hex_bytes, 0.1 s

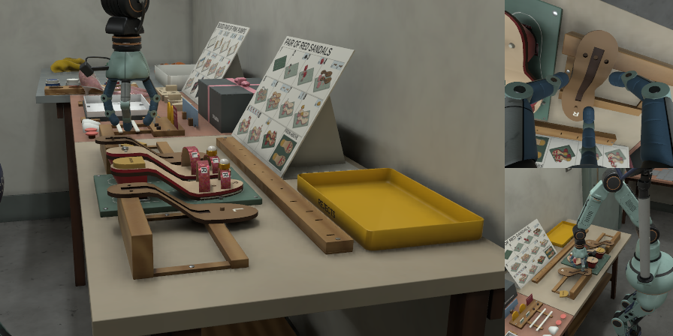R -257 270 1344, 0 100 1, -6 -1 100, 60, tips 0 -38 146, 33 19 147, -33 19 147. Base. Camera 377, 0 27 96, 100 -1 0

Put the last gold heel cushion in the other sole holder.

7D76CA7F180581084D936800800800800800800800800800800800800
